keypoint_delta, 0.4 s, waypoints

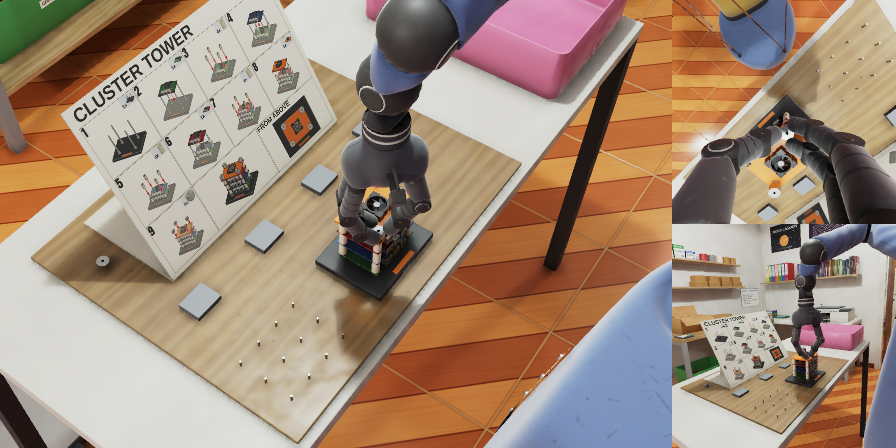R 63 948 752, 1 100 -1, -99 1 -11, 5, tips 0 -14 177, 15 13 178, -15 13 178. Camera 1088, 0 78 62, 100 0 0

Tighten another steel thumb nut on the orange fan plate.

R500494500495500502505500497t500502500i500499500m500497499
